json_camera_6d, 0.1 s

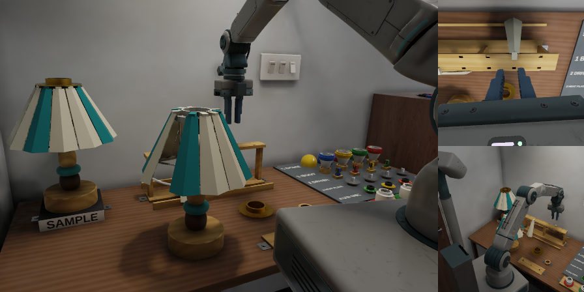R 43 -81 927, -2 96 26, 86 -12 49, 22. Base. Camera 1157, 2 -96 -26
{"arm": {"position": [0.043, -0.081, 0.927], "rotation": [-0.503, -0.234, 0.832, 0.864, -0.119, 0.489], "gripper": 0.022}, "base": [0.000, 0.000, 0.000]}

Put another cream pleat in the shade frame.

{"arm": {"position": [0.043, -0.053, 0.948], "rotation": [-0.425, -0.254, 0.869, 0.905, -0.101, 0.413], "gripper": 0.022}, "base": [0.000, 0.000, 0.000]}
